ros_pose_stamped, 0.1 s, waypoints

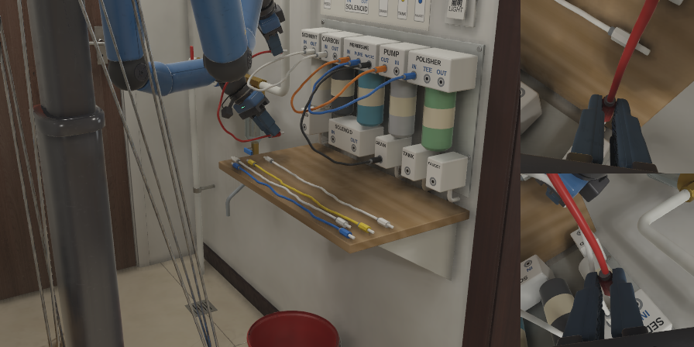R 495 226 318, 48 32 -82, 11 90 42, 13. L 498 252 81, 52 -32 -79, -7 91 -42, 13. Base. Camera -399 -1253 590, 46 82 -34, 87 -50 -2
right_pose: {position: {x: 0.4948, y: 0.2260, z: 0.3175}, orientation: {x: 0.107, y: 0.947, z: 0.194, w: 0.234}}
right_gripper: {position: 0.0128}
left_pose: {position: {x: 0.4981, y: 0.2516, z: 0.0806}, orientation: {x: -0.092, y: 0.942, z: -0.196, w: 0.255}}
left_gripper: {position: 0.0127}
base: {forward: 0.0000, left: 0.0000, turn_left: 0.000}

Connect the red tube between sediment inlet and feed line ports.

right_pose: {position: {x: 0.5380, y: 0.2510, z: 0.3140}, orientation: {x: 0.065, y: 0.944, z: 0.206, w: 0.249}}
right_gripper: {position: 0.0003}
left_pose: {position: {x: 0.5371, y: 0.2531, z: 0.0879}, orientation: {x: -0.050, y: 0.944, z: -0.209, w: 0.249}}
left_gripper: {position: 0.0003}
base: {forward: 0.0010, left: 0.0001, turn_left: 0.001}
